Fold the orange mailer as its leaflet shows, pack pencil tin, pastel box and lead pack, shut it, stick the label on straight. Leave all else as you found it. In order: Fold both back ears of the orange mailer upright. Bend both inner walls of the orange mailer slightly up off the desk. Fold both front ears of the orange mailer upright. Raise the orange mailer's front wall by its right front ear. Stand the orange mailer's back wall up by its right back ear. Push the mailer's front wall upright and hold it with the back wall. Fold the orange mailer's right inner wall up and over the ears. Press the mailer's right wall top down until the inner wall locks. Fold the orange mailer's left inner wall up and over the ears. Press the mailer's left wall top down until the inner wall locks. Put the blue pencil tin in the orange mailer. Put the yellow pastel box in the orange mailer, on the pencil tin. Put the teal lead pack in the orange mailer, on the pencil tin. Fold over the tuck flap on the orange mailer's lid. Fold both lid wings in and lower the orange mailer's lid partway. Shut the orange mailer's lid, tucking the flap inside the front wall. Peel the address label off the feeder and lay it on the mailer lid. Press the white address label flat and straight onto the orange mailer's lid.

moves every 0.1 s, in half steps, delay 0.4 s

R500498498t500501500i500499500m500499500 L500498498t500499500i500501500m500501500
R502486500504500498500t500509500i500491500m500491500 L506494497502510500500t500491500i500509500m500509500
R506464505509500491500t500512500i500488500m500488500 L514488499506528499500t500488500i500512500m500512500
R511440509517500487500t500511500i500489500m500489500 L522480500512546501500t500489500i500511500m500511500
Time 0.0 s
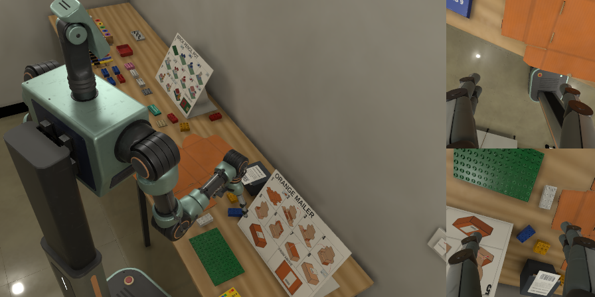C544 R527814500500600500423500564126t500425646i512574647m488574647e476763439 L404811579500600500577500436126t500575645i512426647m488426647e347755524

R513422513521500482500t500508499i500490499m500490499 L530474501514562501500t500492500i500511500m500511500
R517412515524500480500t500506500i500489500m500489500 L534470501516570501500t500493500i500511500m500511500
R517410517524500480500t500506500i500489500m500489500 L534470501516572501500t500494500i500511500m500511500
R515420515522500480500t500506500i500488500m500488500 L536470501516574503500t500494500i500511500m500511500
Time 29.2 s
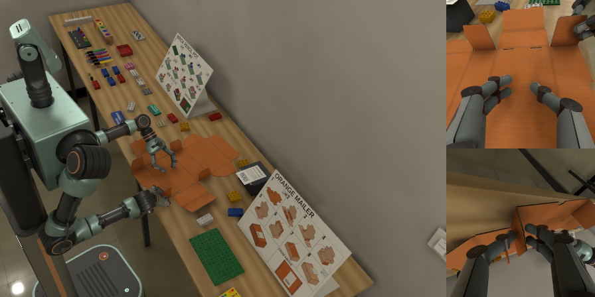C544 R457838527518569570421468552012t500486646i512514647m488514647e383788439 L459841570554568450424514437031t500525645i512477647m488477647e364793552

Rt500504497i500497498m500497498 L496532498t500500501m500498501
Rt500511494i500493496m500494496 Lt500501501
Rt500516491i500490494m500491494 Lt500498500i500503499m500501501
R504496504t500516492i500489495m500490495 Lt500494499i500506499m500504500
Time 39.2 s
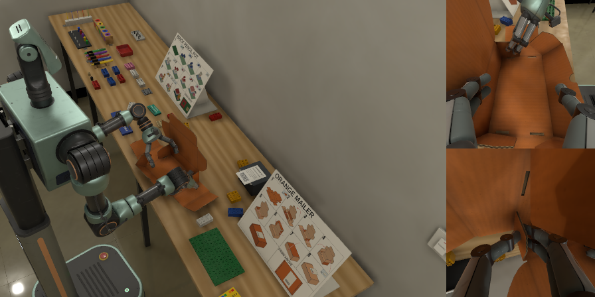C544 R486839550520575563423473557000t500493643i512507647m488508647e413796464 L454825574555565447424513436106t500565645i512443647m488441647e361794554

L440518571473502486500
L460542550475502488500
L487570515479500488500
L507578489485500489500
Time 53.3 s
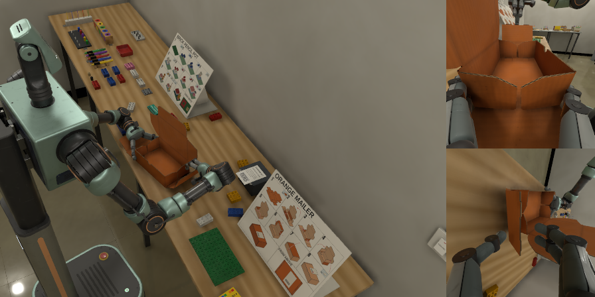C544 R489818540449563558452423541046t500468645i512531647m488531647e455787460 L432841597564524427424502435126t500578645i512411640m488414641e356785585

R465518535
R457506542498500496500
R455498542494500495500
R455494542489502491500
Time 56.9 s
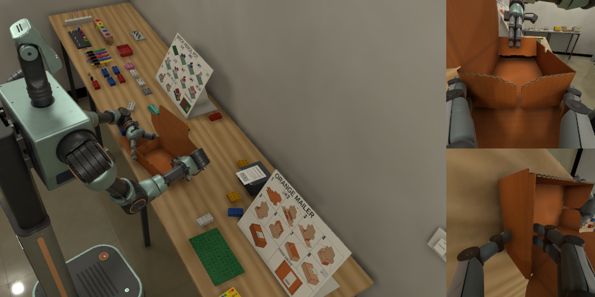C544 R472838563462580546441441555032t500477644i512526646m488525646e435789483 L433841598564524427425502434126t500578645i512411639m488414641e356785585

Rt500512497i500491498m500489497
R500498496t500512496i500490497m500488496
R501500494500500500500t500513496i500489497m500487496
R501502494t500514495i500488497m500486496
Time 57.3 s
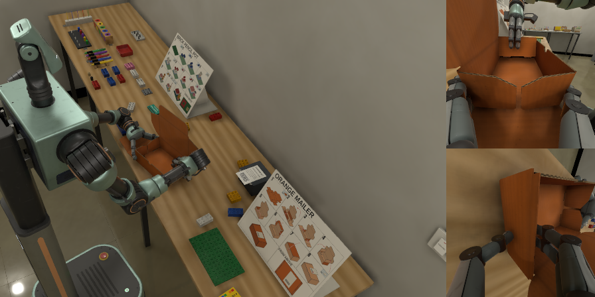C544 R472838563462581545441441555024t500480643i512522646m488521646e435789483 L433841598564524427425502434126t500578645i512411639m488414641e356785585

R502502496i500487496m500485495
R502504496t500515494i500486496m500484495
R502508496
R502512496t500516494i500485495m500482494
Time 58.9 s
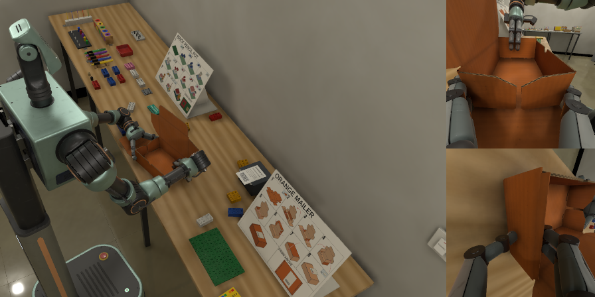C544 R472840562462581545441441555016t500487642i512520646m488519646e436789482 L433841597564524427425502434126t500578645i512411639m488414641e356785585

Rt500513495i500483494m500481493 Lt500494503i500506504m500505503
Rt500507498i500488496m500485495 Lt500500499i500501500m500499500
Rt500504499i500491497m500488496 L494498504t500501499i500501501m500499499
Rt500502500i500492498m500490497 L487496511t500501499i500500499m500497498
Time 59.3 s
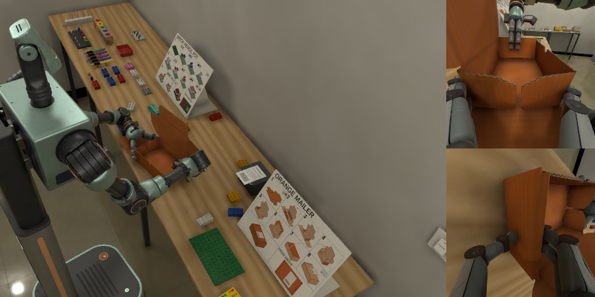C544 R473840562462581545441441555015t500487642i512520646m488519646e436789482 L433841597564524427425502434126t500578645i512410639m488414641e356785585

Rt500501500i500494498m500491497 L479494518504496504500t500503498i500496497m500497497
Rt500500501i500495499m500492498 L478494524511492507500t500510493i500491492m500491492
Rt500499501 L480496522511492509500t500517486i500489490m500484487
Rt500498501i500496499m500493498 L485496517509492509500t500517485i500488489m500483486
L493498507t500512489i500491492m500487489
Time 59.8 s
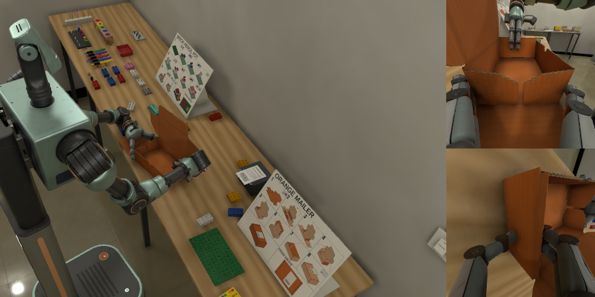C544 R473840562462581545441441555017t500486643i512520646m488519646e436789482 L431841599564524427425502434126t500581643i512409639m488413642e355785586

Rt500498501 L498498500
Ri500497499
Rm500494498
R500504496
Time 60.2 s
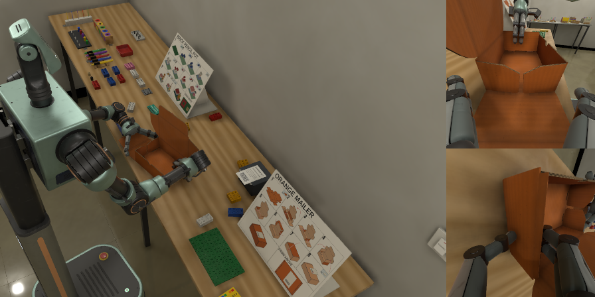C544 R473839562462581545441441555018t500485643i512520646m488520647e436789482 L427840604567533433429502430126t500596631i512403634m488405635e346787585

hold
L500498498502500500500
L500496498
hold
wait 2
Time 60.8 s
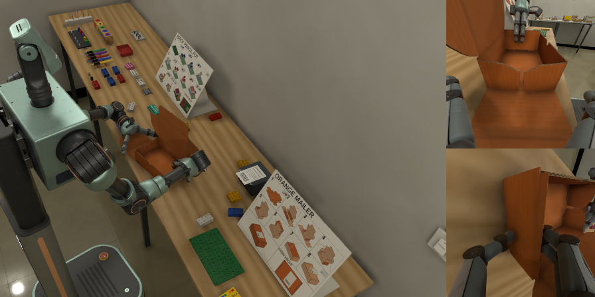C544 R473840562462581545441441555020t500483644i512521646m488520646e436789482 L427840604567533434429502430126t500602626i512400631m488400632e346787584

L489492487498500500500t500492507i500507503m500506503
L478486474t500488511i500511506m500511506
L467480463496498500500t500488510m500510505
L460472455494498499500t500487510i500507503m500506502
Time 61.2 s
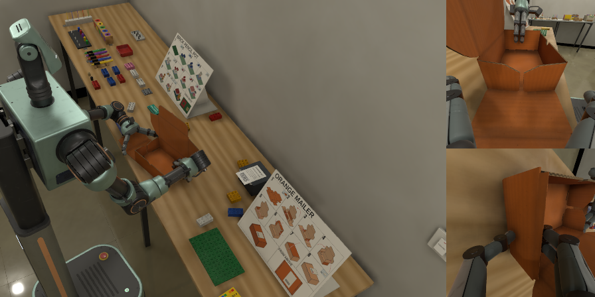C544 R473840562462581545441441555020t500483644i512521646m488520646e436789482 L427840604567534434429502430126t500602626i512400631m488400632e345787584

L460460449494500497500t500486509i500509506m500508505
L465450447491500493500t500487508i500514508m500514508
L477440448489500489500t500488506i500513508m500512508
L491436447487500487500t500491503i500513505m500512506
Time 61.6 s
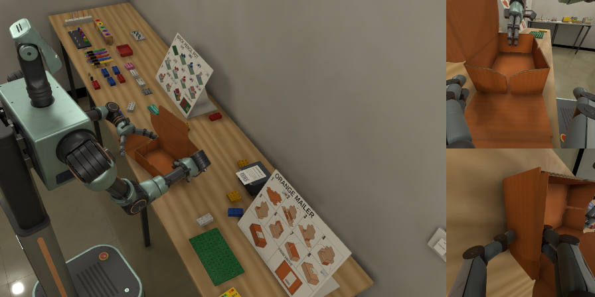C544 R472840562462581545441441555020t500483644i512521646m488520646e436789482 L421837598567533434430501429126t500591636i512410637m488410637e337789580

L517450440489500489500t500493501i500511502m500512502
L540468430491502493500t500496500i500511501m500512501
L556484425t500498500i500512500m500512500
L564492422496500496500t500497500i500512500m500512500
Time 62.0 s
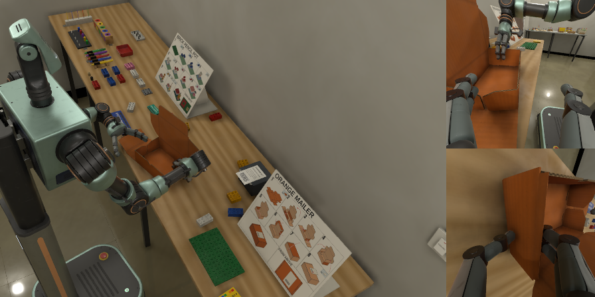C544 R472840562462581545441441555020t500483644i512521646m488520646e436789482 L415826587569524432430500429126t500575645i512423645m488422645e322789573

L566496424t500490500i500512500m500512500
L564496426498500498500t500490500i500505500m500505500
L562496428498500498500t500490500i500505500m500505500
L562498430498500496500t500492500m500504500
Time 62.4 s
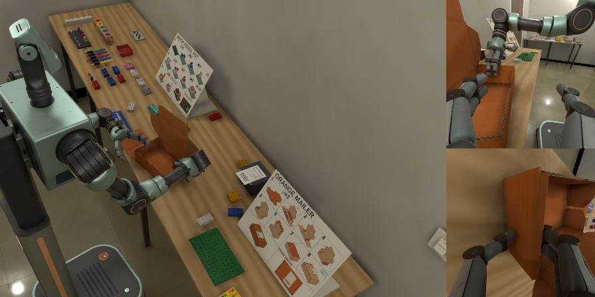C544 R473840562462581545441441555020t500483644i512521646m488520646e436789482 L424820572570518430429500429114t500569646i512439647m488438647e323793564

L557504441t500496500i500501500m500501500
L554508451t500499500i500504500m500504500
L553510457498500498500t500500499i500501500m500501500
L547512466t500498500
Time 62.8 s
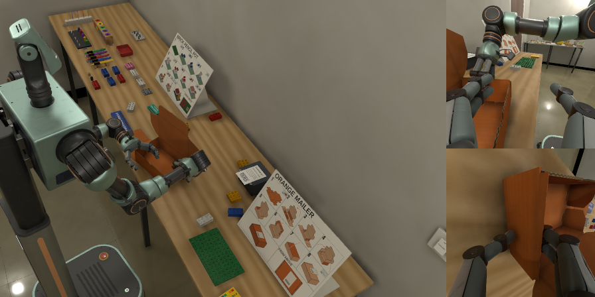C544 R472840562462581545441441555020t500483644i512521646m488520646e436789482 L439819557570514430430499429094t500558646i512447647m488447647e336796549

L528518480502500502500t500496500i500503500m500503500
L509522493t500497500i500499500m500499500
L500520498502500502500t500497500i500502500m500502500
Ri500497499 L498516500t500499500i500499500m500499500
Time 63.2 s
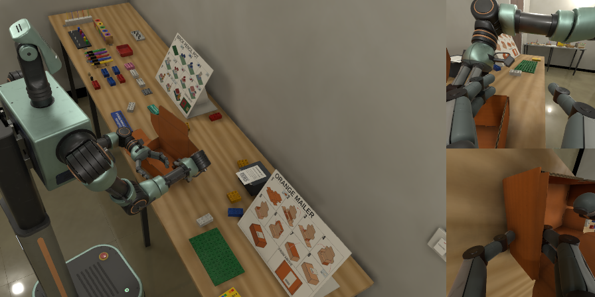C544 R473840562462581545441441555020t500483644i512521646m488520646e436789482 L451821546570512430430500429088t500555646i512450647m488450647e348796540

L498510500
hold
L498506498m500498500
hold
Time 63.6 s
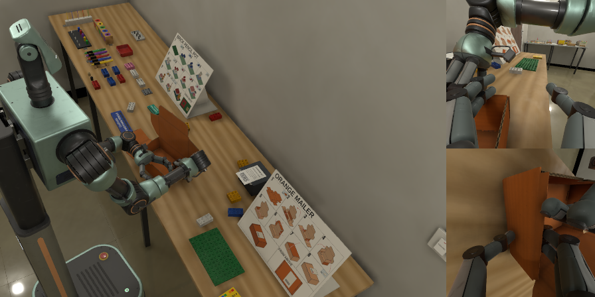C544 R473840562462581545441441555020t500483644i512521646m488520646e436789482 L453825545570514430429500429084t500551646i512451647m488451647e352796539

Rt500503499i500495499m500492498
Rt500513495i500488496m500484494 L498510500m500498500
Rt500523489i500479492m500476490 L498516500
Rt500525487i500478491m500474489 L496520498
Rt500525487i500479492m500475489 L496526498m500497500
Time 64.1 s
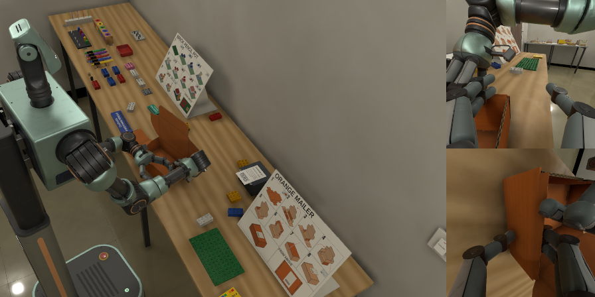C544 R473840562462581545441441555020t500483644i512521646m488520646e436789482 L453826545570513430429501429084t500552646i512450647m488450647e352796539

Rt500524487 L496530498
Ri500485494m500481491 L494534501
Rm500480491 L494538499m500496500
Rt500522488i500484493m500479490 L494540499m500495500
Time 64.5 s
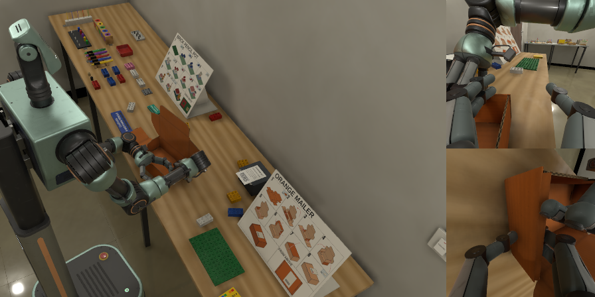C544 R473840562462581545441442556007t500488642i512512643m488512644e436789482 L454826545571513430429503429084t500552646i512450647m488451647e352796540

L494542497
L494544497m500494501
L494544497m500493501
hold
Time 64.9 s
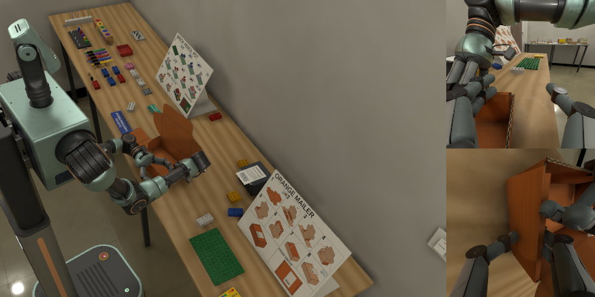C544 R473841561463581545441442556006t500489642i512512645m488512645e436789482 L454828545571511431430506429084t500552646i512450647m488452646e353796540

Lm500492500
Lm500491500
Rt500519490i500486493m500481490 Lt500495500i500504500m500501501
Rt500515494i500489495m500484492 L496530496t500487500i500512500m500511500
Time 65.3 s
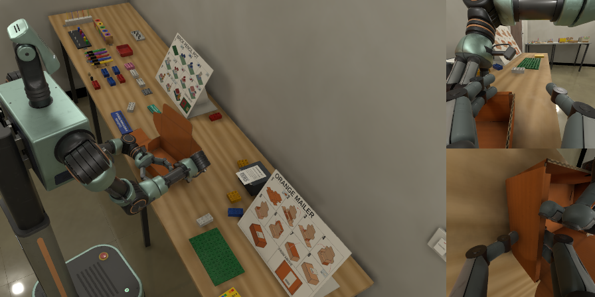C544 R473841561463582545440442556006t500489642i512512645m488512645e436789483 L454828545572511431430509429084t500552646i512450647m488452646e353796541

Rt500512496i500492497m500487494 L494516497i500512500m500512500
Rt500510496i500494497m500489494 L492494499i500512500m500512500
Rt500508497i500495497m500490495 L486472501491502517500t500495500i500512500m500512500
Rt500507498i500495497 L475452514497502514500t500489500i500512500m500512500
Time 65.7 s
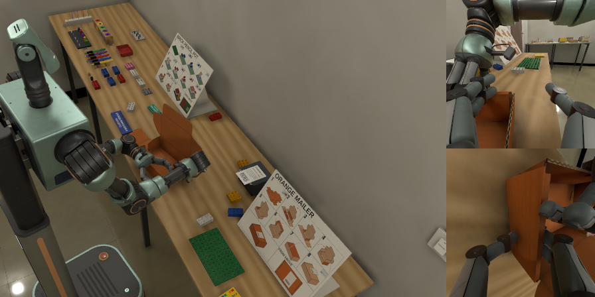C544 R473841561463582545440442556006t500489642i512512645m488512645e436789483 L454828545572511431430509429080t500549646i512452647m488452647e352796541

R496496498t500506498m500490495 L465440531507502509500t500489500i500506500m500512500
R501496490498502498500t500507498i500493498m500490497 L456446548526508502500t500493500i500505500m500511500
R508498481493502493500m500491497 L455456558542516492500t500495500i500504500m500505500
R514498473489502489500i500494498 L461464560551522484500t500498500i500501500
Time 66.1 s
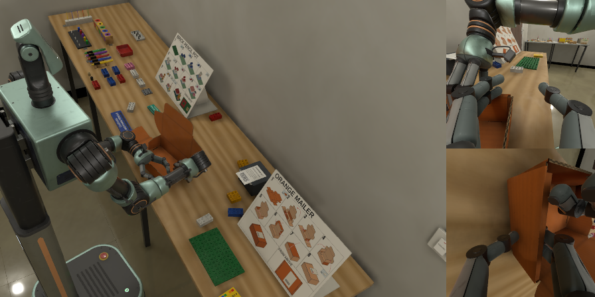C544 R473841562462581545441442556007t500489642i512514645m488512645e436789482 L453824546570515431430501429056t500538646i512467647m488463647e351796539

R517498468485504487500 L469472555554526479500t500494498i500503499m500502499
R517498464485504487500 L470480553556528479500t500499500i500501500m500502500
R517498464485504487500 L471488557556530479500m500502500
R517498462485504485500i500493498m500490496 L471498561555532483500
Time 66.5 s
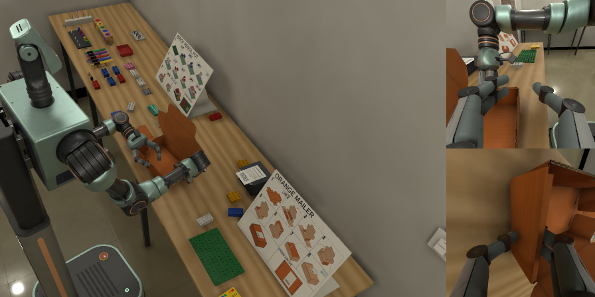C544 R474840559466584542439446558007t500489643i512514646m488512646e435790482 L443814557565531431424518437038t500528646i512474647m488473647e344797545

R519498464485504485500i500494498 L471506563555532487500
R519498464485504487500t500508497 L469510565555534487500
R519498462483504485500 L468514569557536489500
R517498462483504485500 L468516571557536491500
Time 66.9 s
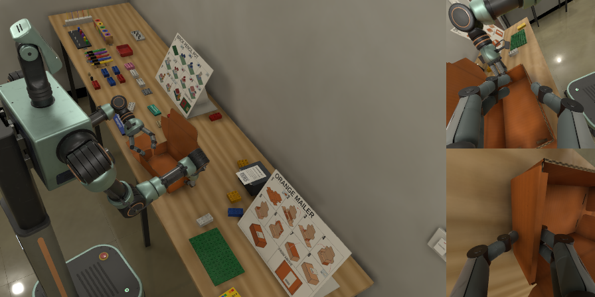C544 R479840551476591533437460566007t500489644i512513645m488512645e433791480 L436811570557551435419551470035t500526646i512475647m488474646e342796558

R517498464483504485500 L470518569557534489500
R519498464485504485500 L472526569553536489500
R519498464485504485500 L476538566549536490500
R515500469487504489500t500510496i500496499m500493498 L485550557535534491500
